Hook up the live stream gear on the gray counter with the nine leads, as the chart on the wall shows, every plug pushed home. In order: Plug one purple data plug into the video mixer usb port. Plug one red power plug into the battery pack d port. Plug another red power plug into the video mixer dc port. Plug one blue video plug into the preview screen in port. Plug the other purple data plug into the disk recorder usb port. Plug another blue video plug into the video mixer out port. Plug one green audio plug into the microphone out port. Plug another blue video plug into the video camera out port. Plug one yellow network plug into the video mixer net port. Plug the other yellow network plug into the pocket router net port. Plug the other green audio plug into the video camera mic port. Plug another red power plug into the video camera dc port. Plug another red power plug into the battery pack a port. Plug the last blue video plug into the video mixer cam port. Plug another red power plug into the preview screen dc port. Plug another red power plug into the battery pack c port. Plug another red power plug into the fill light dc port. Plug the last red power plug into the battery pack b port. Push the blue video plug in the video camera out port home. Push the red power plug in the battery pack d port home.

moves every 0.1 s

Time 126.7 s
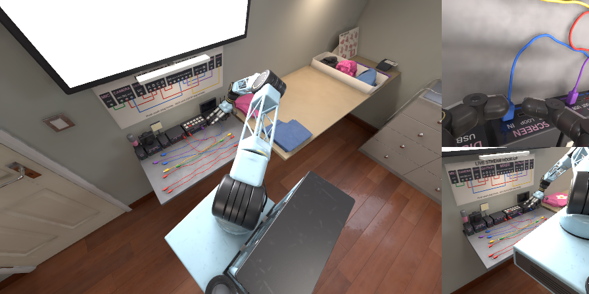C555 R499731481463591480430459442013t500480658i530623658m500517660r470623658e551605402

R488496490t500498500m500502500
R476492480t500494500m500506500
R464489471501499499500t500491500m500509500
R459488467501499498500t500489501m500511500
R456488465501498497500t500488500m500512500
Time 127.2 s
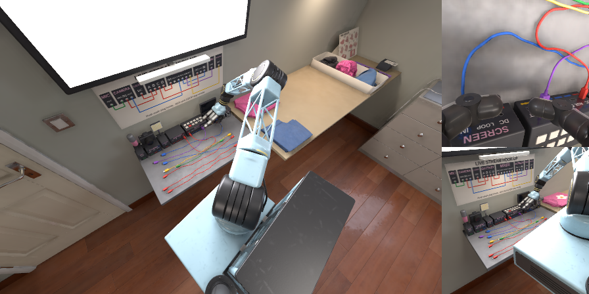C555 R484728469464592481430461441031t500472658i530623658m500527660r470623658e548594400

R456488464502498497500t500488504m500512504
R456489464502497496500t500487509m500512509
R456490464502496496500t500489513m500512514
R455491465502496495500t500488515m500509514
R456491464503496495500m500506510
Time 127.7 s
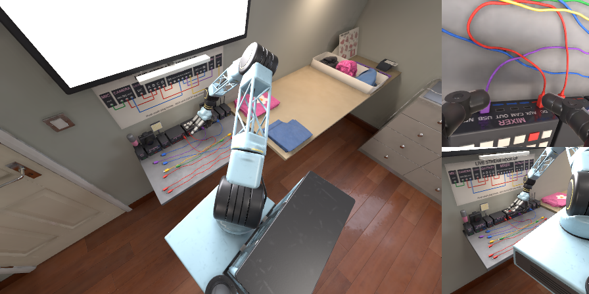C555 R462723451472595484430469436068t500454672i530623658m500545675r470623658e534577398

R456492464503496495500
R455493464503496495500
R455494464503496494500
R455494464504496494500
R455494464504496494500
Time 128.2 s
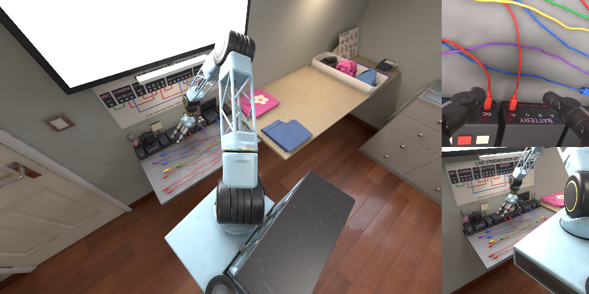C554 R440720433482598488432479430072t500450676i530623658m500546678r470623658e511564394

R455495464504496494500
R455497464503496494500
R455498464504496495500
R456498464504496495500
R456498464504497495500
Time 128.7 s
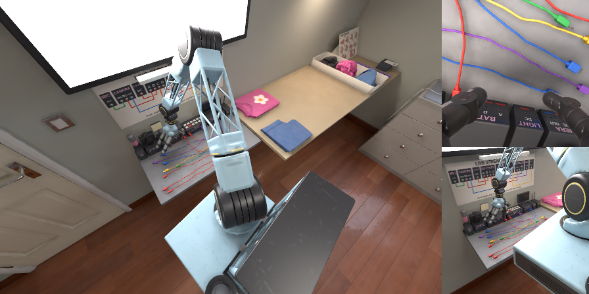C554 R418718415492599494436490424072t500451676i530623658m500546678r470623658e482556385

R454499463503497495500
R455501464503497495500
R456502464503497496500
R456502465503498497500
R459502467502499498500
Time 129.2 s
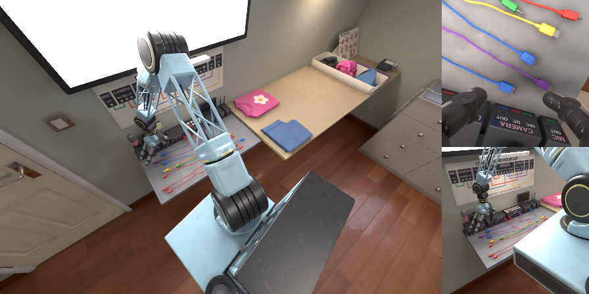C554 R395719397498600499438498421072t500451676i530623658m500546678r470623658e457554372

R463502470501499498500
R470502476501499499500
R476502481
R486501489
hold
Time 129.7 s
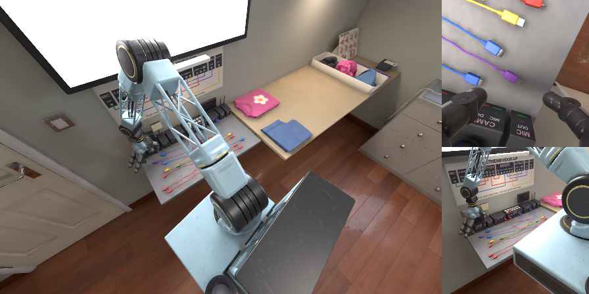C554 R383720388500600500439500421072t500451676i530623658m500546678r470623658e445556364

hold
R500500500
hold
hold
R501517499500502500500
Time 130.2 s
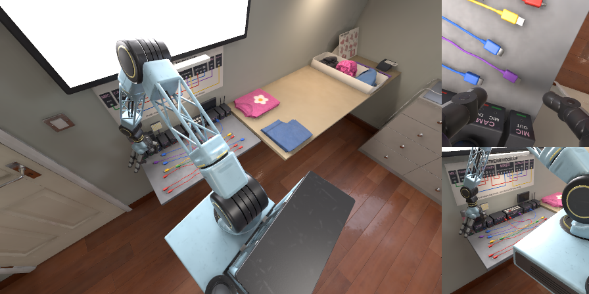C554 R383720388500600500439500421072t500451676i530623658m500546678r470623658e445556364

R502534499500503500500
R501545499500503500500
R501538500
R501523499500501501500
hold
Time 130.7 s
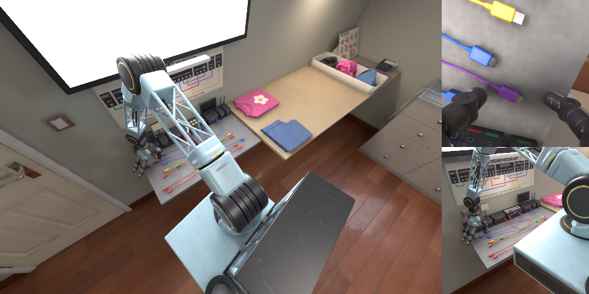C554 R383737387499600499436499423072t500451676i530623658m500546678r470623658e438568367

hold
hold
hold
R500501500
R500502500
R500505500
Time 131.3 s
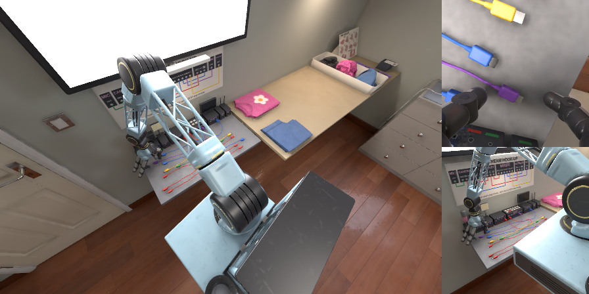C554 R383737387499600499436499423072t500451676i530623658m500546678r470623658e438568367

R500506500
R501506500
R500505500
R500506500
R500506500
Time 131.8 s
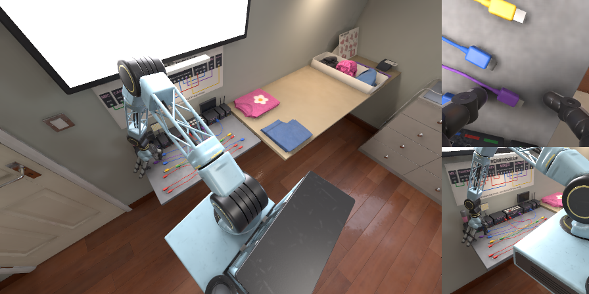C554 R383740387499600499436499423072t500451676i530623658m500546678r470623658e437571368

R501504500
R500500500
hold
hold
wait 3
R502505501500499499500t500501498i500501499m500498497r500501499
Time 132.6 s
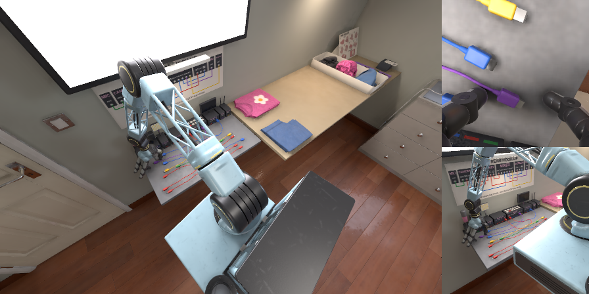C554 R383741387499600500436499423072t500451676i530623658m500546678r470623658e437571368

R503510502t500505493m500495492
R504512503t500508487m500491487
R504513503t500510484i500502498m500490485
R503512502499501501500t500512488m500490489r500502498
R503509502499503501500m500490494
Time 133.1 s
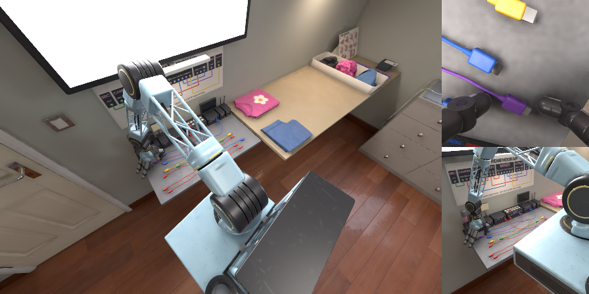C554 R385744389500600500436501423049t500461661i530622659m500534662r470622659e435574368

R503506503499504501500t500506497m500490498
R503503503499503500500t500504500m500489500
R503501504499503500500t500503501m500489500
R503500504500503500500t500505502m500489500
R503501504500504500500t500507501m500495500
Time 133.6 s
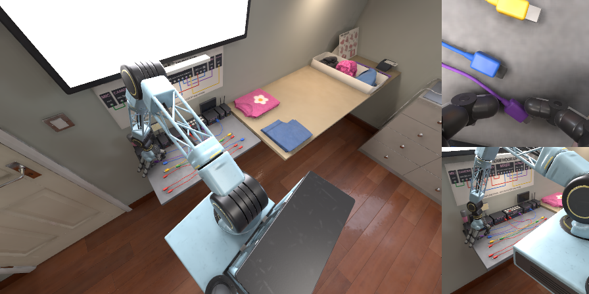C554 R386746391500600500432500427026t500470657i530622659m500519660r470622660e436575370

R503501503500504500500t500509500m500495500
R503500503500503500500t500511500
R503500503499503500500t500499500m500499500
R503500503t500500499i500501499m500495498r500501499
R503501503500502501500t500502498i500497502m500491496r500497502
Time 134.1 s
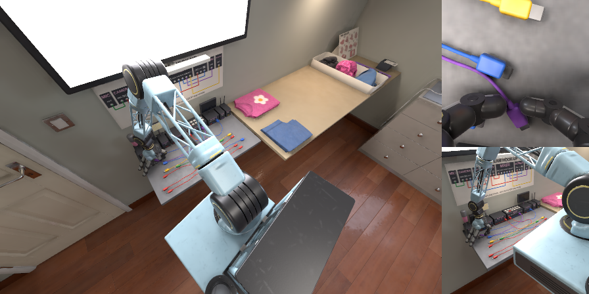C554 R388746392500600499428499431015t500477658i530622660m500515660r470622660e438575371

R502500502500501501500i500493506r500493506
Rt500502499i500492506m500496499r500492506
Rt500502500m500497500
Rt500503499i500494504m500495499r500496503
Rt500504499i500492506m500494498r500493505
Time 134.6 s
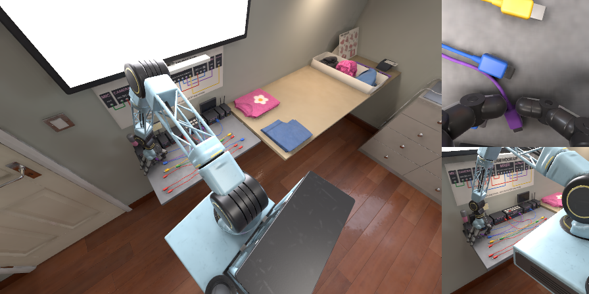C554 R388745393499600498427498431009t500478657i530616664m500510659r470614666e439575372

Rt500506498m500493497r500492505
Ri500492505m500493497r500494504
Ri500493505r500494504
Rt500504499i500494504m500494498r500492505
Rt500503499i500494504m500495498r500493504
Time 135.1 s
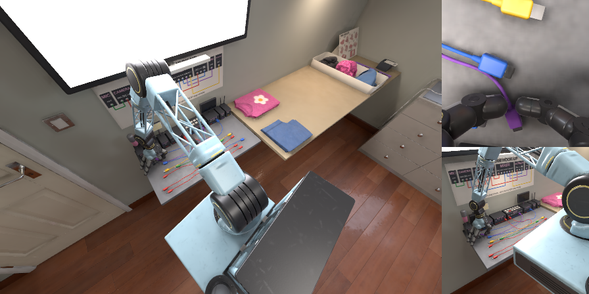C554 R388745393498600498427497431008t500479658i530614666m500510660r470613667e439575372

Ri500498501m500496498r500496503
R500500500500500500500t500503499i500499500m500496498r500497502
Rr500498501
Ri500497502r500501499
Ri500497502r500500499
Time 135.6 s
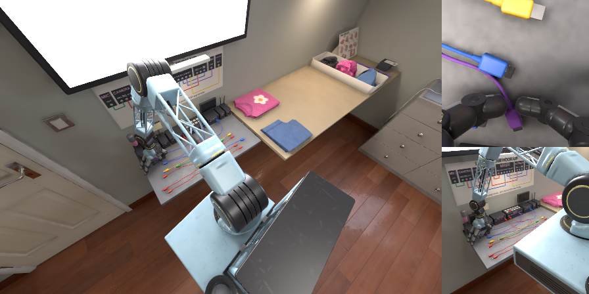C555 R388745392498600497427497431008t500479658i530613666m500510660r470612667e440575373

Ri500498502r500499501
R501501501501500499500i500500499m500498499r500499500
R501502501t500502499i500505497m500502499r500506496
R501502500501500499500t500501500i500505496m500507500
Ri500505496m500507500r500506496
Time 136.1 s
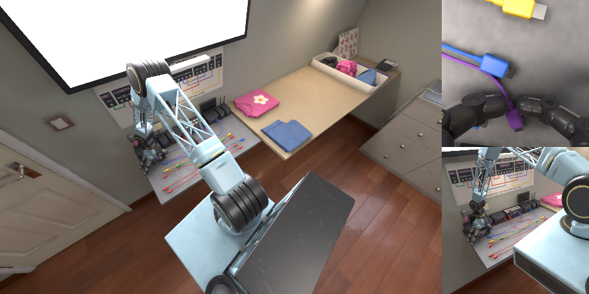C554 R388745393499600498427498431010t500479658i530617663m500513660r470617663e439575373

Ri500506494m500507500r500508493
Ri500509492m500503500
R502501499i500510491r500504496
R504501497i500509492r500504496
R505501497i500504497
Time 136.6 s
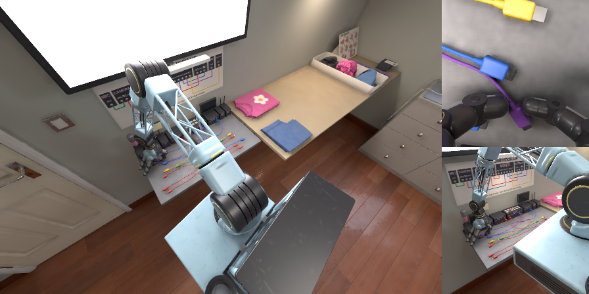C554 R389746392499600498427498431015t500480657i530621660m500518660r470621660e439574372

Ri500503497
Ri500503497
Ri500502498
hold
R500500500t500502501m500498500r500503497
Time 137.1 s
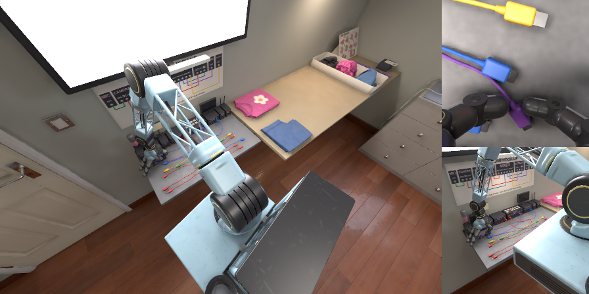C554 R390746392499600499427498431015t500480657i530625657m500518660r470622660e439574372

Rt500504500m500495500
R500500500499500501500
Rt500504500m500500499
R500500500t500502499i500499501m500496498r500503497
Rt500505497i500493506m500489494r500500499
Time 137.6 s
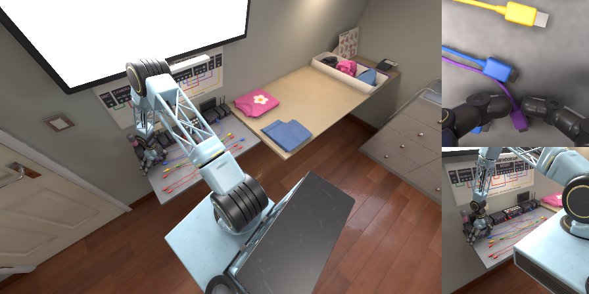C554 R389745392498600498427497431009t500484658i530625657m500516660r470620661e440574372

R499500500t500508495m500483491r500496503
R499500501t500509495i500493506m500483491r500494505
Rt500506497i500492506m500489495r500494504
R499500501t500503499i500492506m500496499r500495504
R499500501t500504499i500492506m500495498
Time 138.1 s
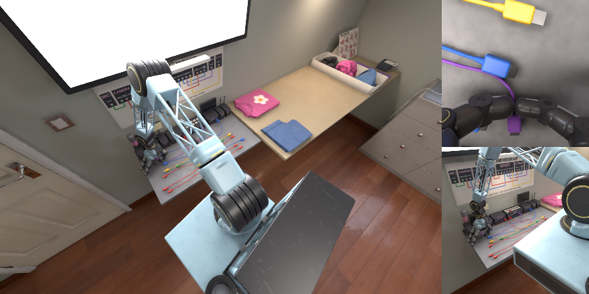C554 R389745392498600498428497431000t500486656i530614666m500509657r470614666e440574373

Rt500505498i500492505m500493497r500494504
R499501501t500506498i500492505m500492497r500497502
Rt500506497i500494504m500491496
R501501501501501499500t500507497i500493504m500490495r500497502
R501501501t500508496i500493505m500489494r500496503
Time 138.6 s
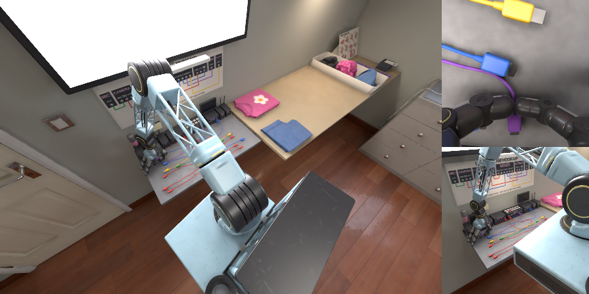C554 R388745392498600497428496431000t500487657i530611668m500509659r470613667e441575373

Rm500488494
Rt500509495i500492505m500487492
R507492503i500495503m500486492r500498502
R516478505t500510494m500485491r500497502
R530467508i500494503
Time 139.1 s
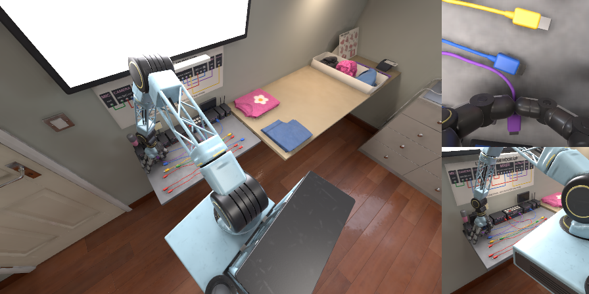C555 R393740393498600498427497431000t500488657i530606671m500509659r470608670e443571373

R540465510i500494503
R549472513i500494503
R554479516t500510494i500494503r500501499
R557486518500501500500i500494503
R557491520
